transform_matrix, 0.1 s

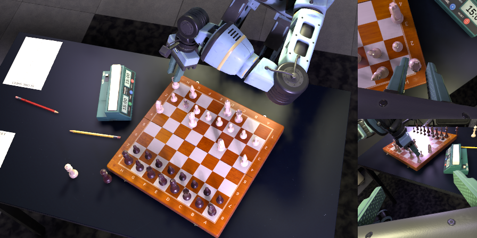R 339 -262 264, 49 78 -39, 85 -52 1, 110. L 523 48 94, 37 -14 -92, -36 -93 0, 29. Base. Camera 1041 638 1232, -31 -37 -88, -65 76 -8
right matrix: 0.192 0.852 0.487 0.339 0.334 -0.524 0.784 -0.262 0.923 0.012 -0.385 0.264; gripper: 0.110
left matrix: 0.856 -0.362 0.368 0.523 -0.334 -0.932 -0.140 0.048 0.394 -0.003 -0.919 0.094; gripper: 0.029
base: 0.000 0.000 0.000

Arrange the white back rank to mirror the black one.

left matrix: 0.856 -0.362 0.368 0.523 -0.334 -0.932 -0.140 0.048 0.394 -0.003 -0.919 0.090
